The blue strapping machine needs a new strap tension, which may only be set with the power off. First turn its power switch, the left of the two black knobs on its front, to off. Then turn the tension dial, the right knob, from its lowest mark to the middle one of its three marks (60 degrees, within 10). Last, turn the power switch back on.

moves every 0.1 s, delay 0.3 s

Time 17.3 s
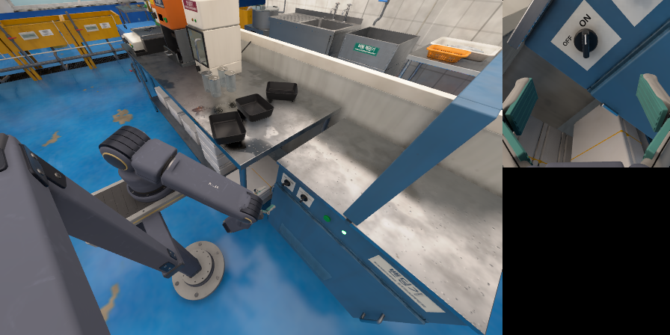C550 R523676356579500562544571444096e499605306

hold
hold
hold
hold
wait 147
done
